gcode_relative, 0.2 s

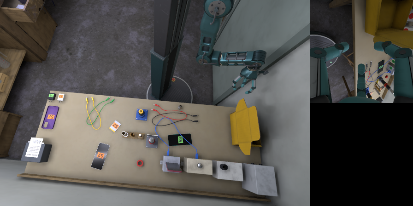R 432 44 178, 29 -42 -86, 0 -90 44, 62, tips 0 -39 152, 34 20 153, -34 20 152. Base. Camera 205 -595 1072, -17 25 -95, 80 59 1

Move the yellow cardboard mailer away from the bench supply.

G91 G1 X37.7 Y16.5 Z-14.0 A-3.9 B3.0 C6.4 S62.0
